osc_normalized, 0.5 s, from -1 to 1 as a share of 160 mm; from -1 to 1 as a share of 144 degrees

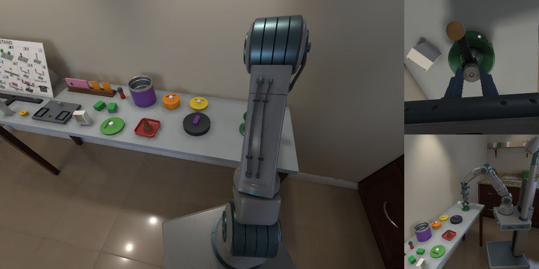R 520 -268 953, 1 1 -100, -79 61 0, 27. Base. Head -15 51. Camera -3 130 1514, 61 -16 -78, -26 -97 0

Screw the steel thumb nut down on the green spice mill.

[0.002, 0.005, -0.001, -0.001, 0.002, -0.191, 0.33, 0.000, 0.000, 0.000, 0.000, 0.000]
